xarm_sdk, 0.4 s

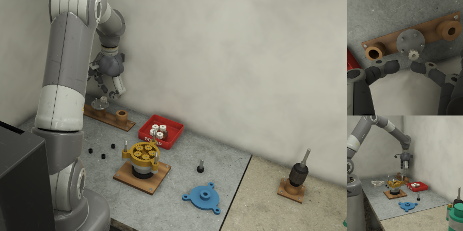R 613 212 98, 1 2 -100, 34 94 2, 20, tips 0 -23 158, 30 112 166, 0 20 160, -30 112 167. Camera -376 -415 853, 77 28 -58, 41 -90 11
arm.set_servo_cartesian([613.0, 212.0, 97.8, 178.7, 0.3, 160.3])
arm.set_gripper_position(109)
arm.move_thumb(0.0, -22.5, 157.7)
arm.move_index(30.3, 112.3, 166.5)
arm.move_middle(0.0, 20.3, 160.3)
arm.move_ring(-30.3, 112.2, 166.5)

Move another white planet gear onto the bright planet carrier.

arm.set_servo_cartesian([606.9, 100.5, 103.3, 178.5, -0.2, 157.1])
arm.set_gripper_position(112)
arm.move_thumb(0.0, -22.1, 157.8)
arm.move_index(30.3, 123.9, 157.3)
arm.move_middle(0.0, 20.4, 160.3)
arm.move_ring(-30.3, 124.2, 158.0)
